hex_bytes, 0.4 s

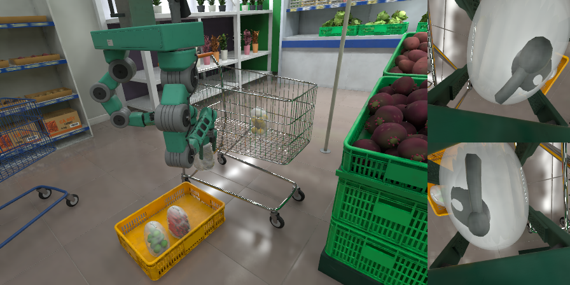R -85 679 1210, -9 99 8, 63 0 78, 102. L -155 685 1265, 8 99 -7, -62 0 -78, 102. Base. Camera 1220, -3 45 89, 100 7 0

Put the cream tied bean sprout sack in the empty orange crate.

7F66F9BE57F07FC88C18A6B78E5BAE7E280787D18A800800800
